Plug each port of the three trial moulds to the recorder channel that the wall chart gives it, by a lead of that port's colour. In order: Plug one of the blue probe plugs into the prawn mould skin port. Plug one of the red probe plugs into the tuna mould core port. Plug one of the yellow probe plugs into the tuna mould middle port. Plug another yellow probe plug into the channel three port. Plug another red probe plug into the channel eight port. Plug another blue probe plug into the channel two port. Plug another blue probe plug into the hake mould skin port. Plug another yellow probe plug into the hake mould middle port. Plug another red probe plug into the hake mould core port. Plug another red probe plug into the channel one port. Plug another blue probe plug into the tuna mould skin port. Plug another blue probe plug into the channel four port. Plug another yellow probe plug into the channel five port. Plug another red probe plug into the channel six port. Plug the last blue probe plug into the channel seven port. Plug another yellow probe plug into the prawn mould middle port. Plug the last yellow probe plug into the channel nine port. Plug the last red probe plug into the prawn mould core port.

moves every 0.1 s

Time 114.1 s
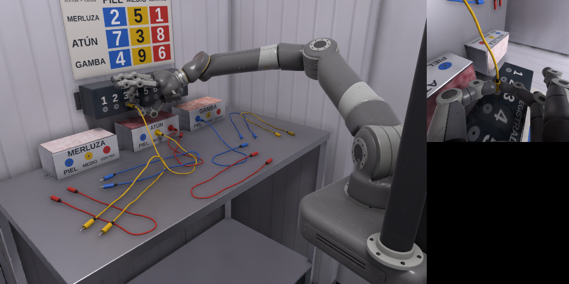C523 R432581520414538466471409469004t500484658i530598675m500512660r470594676e581543504

Rt500512492i500498501m500482488
Rt500514491i500497501m500479486
Rt500516490m500476484
R497499504
R495499506
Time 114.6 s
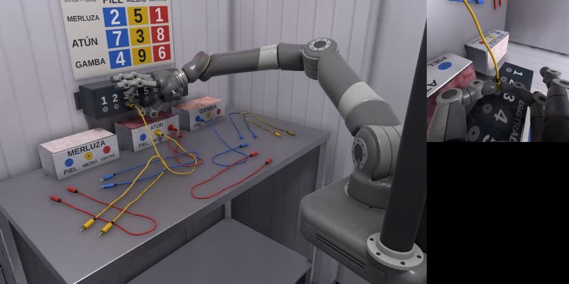C523 R432581520414538466471409469004t500485658i530595676m500512661r470594676e581544504

R495500507
R495500507
R495500508
R494500508
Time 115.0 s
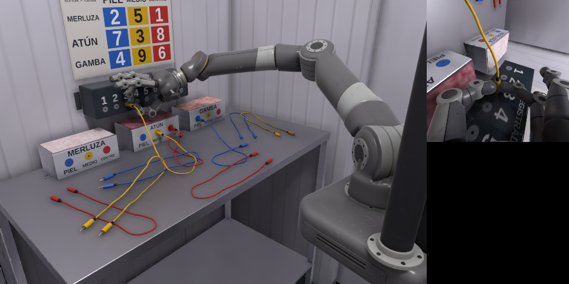C523 R430580521414538466471409470004t500485658i530595676m500512660r470594676e579544504

R494500508
R495500507
hold
hold
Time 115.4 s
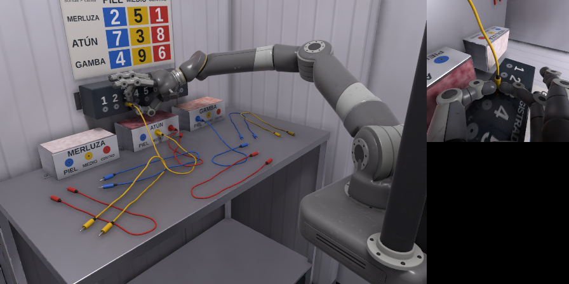C523 R429580523414538466471409470004t500485658i530595676m500512660r470594676e577545504

hold
hold
hold
hold
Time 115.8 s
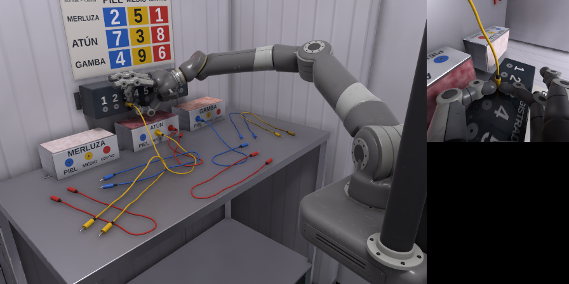C523 R429580523414538466471409470004t500485658i530595676m500512660r470594676e577545504

R500500501t500513492m500480488
R501500499t500505497m500492496
R502499499t500499500m500501500
R503500497t500498500m500502500
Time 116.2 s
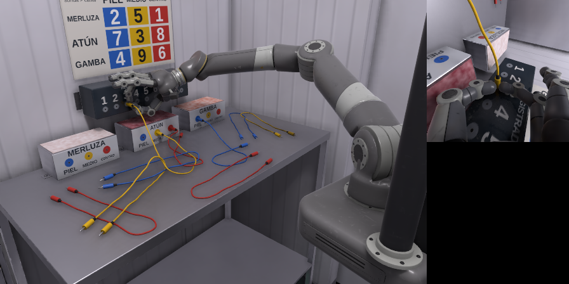C523 R429580523414538467471409469004t500485658i530595676m500512661r470594676e578545504

R504500493t500496500m500504500
R506500490500501500500t500495500m500505500
R507501488500502500500t500497500i500509496r500509496
R506501488i500514492r500515492
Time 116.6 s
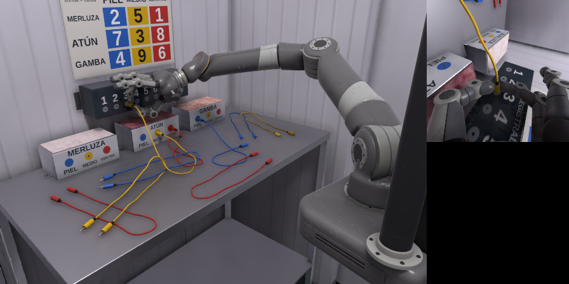C523 R432581519413538468471409470013t500481658i530596675m500517661r470596676e582542503

R504501493501501500500i500520489r500520489
Ri500519488r500519488
Ri500514490r500514490
Ri500508493r500509493
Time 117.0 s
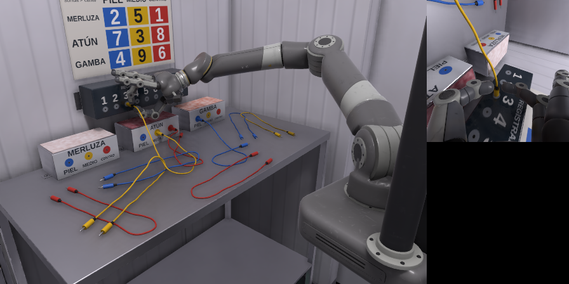C523 R433581517413539469471409469014t500480658i530619662m500517661r470620662e584541503

Rt500501500i500505496r500505496
Rt500505500m500494500r500504496
Ri500504496
Rt500505500
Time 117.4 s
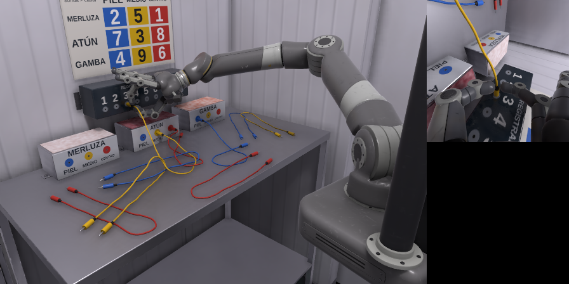C523 R433581517413539469471409469007t500483658i530623658m500514661r470621660e584541503

Rt500504500m500494499
Rt500500499m500498498
Rt500505497i500497503m500490495r500502498
Rt500509494i500493506m500485491r500498502
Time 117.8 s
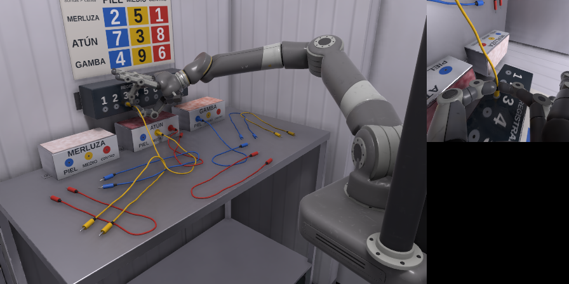C523 R433581517413539469471409469002t500485658i530624657m500510660r470620661e584541503

R500500500t500507496i500493506m500488494r500494505
Rt500508495i500492506m500488493r500493505
Rt500508496i500492506r500492506
Rt500507496i500492506m500489494r500494504
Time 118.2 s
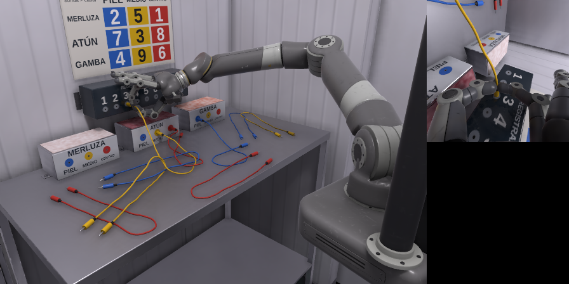C523 R433581517413539469471409469000t500486658i530615665m500508659r470612667e584541503

Ri500492505r500494504
R499500501i500492505r500497502
R498500502i500492505r500496502
R497499504t500509495i500492505m500486492r500497502
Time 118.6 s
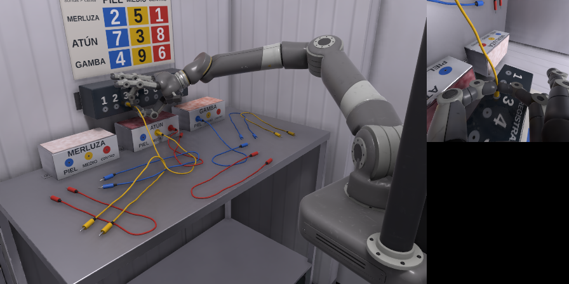C523 R433581517413539469471409469000t500486658i530605671m500508659r470607671e584541503

R496499506t500510494i500493503m500484490r500497502
R496500507t500512493i500496502m500482489r500496502
R495500507t500513492i500497501m500480487r500499500
R494500509t500515491i500496501m500478485
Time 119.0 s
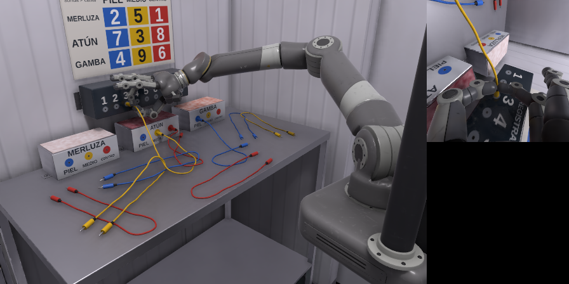C523 R432581517413539468470409470000t500486657i530598675m500508659r470602673e583542503

R493499510i500497501m500477484r500498501
R493499511i500498501r500495502
hold
hold
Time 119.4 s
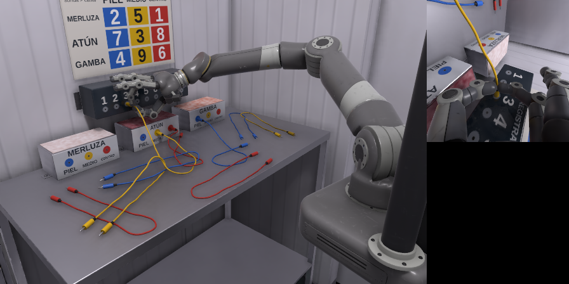C523 R432581517414539468470409470000t500486657i530595676m500508659r470600674e582542503

R497499505t500514492i500502499m500479486r500501500
R500500500t500507496i500513493m500490493r500511494
R500500499t500497500i500524485m500504499r500519488
R500500500t500493501m500510501r500518488
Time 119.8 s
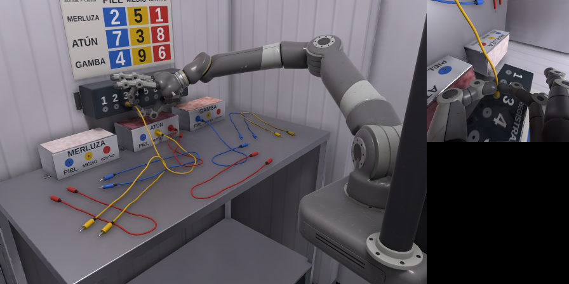C523 R432581517413539469470409470000t500486657i530606670m500509659r470608670e584541503

Rt500492501i500516489m500511501r500516489
R502499499i500509493r500510492
R513494494t500498500i500506495m500503500
R525489489r500503497
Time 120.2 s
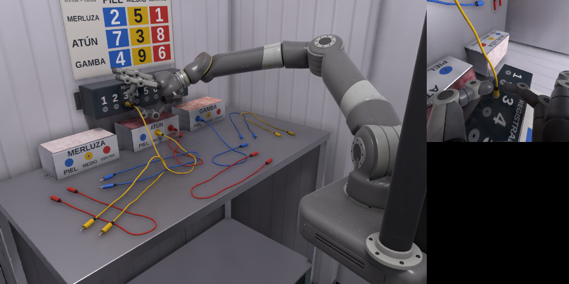C523 R434580517413539469471409469018t500479658i530622660m500519660r470623658e586540503

R538484487503503496500i500504496
R544485487506506490500
R540490491509509485500e521438457
R531496499511512482500e505441452
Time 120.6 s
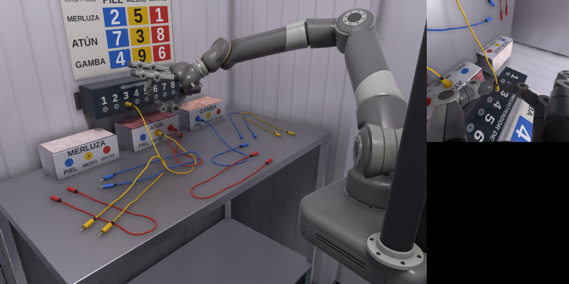C523 R450575513415548478460415466017t500479658i530622660m500519660r470624657e600521491

R526500505511513479500e492446450
R525501507511514477500e481452449
R524501508510515476500e473459450
R524501508509516474500e465466451
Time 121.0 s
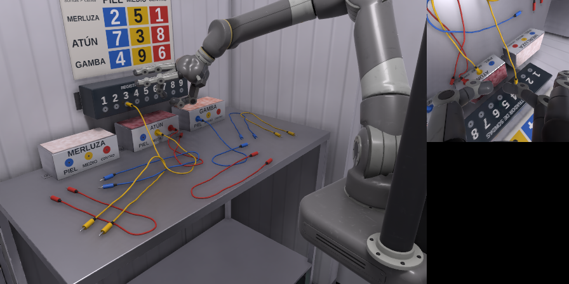C523 R463576516435576507427441465017t500479658i530622660m500519660r470624657e595500470

R524500509508516474500e461475457
R524499509506515474500
R524499510505515474500i500505496
R523500510504516474500
